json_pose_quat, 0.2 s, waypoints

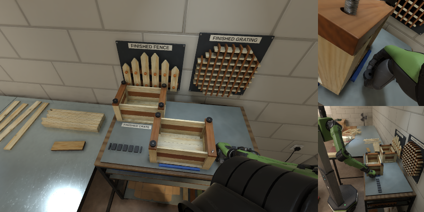R 234 -518 888, 7 10 -99, 78 -62 -1, 25, tips 15 25 125, 24 64 125, 7 64 126, -10 42 57. Base. Head -35 47. Camera 115 -46 1685, 56 -39 -73, -58 -82 0
{"arm": {"position": [0.234, -0.518, 0.888], "rotation": [0.029, -0.898, -0.435, -0.053], "gripper": 0.025, "thumb": [0.015, 0.025, 0.125], "index": [0.024, 0.064, 0.125], "middle": [0.007, 0.064, 0.126], "ring": [-0.010, 0.042, 0.057]}, "base": [0.000, 0.000, 0.000], "head": [-0.614, 0.819]}

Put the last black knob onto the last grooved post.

{"arm": {"position": [0.248, -0.538, 0.910], "rotation": [0.012, -0.889, -0.455, -0.037], "gripper": 0.010, "thumb": [0.015, 0.036, 0.122], "index": [0.023, 0.060, 0.124], "middle": [0.006, 0.057, 0.123]}}
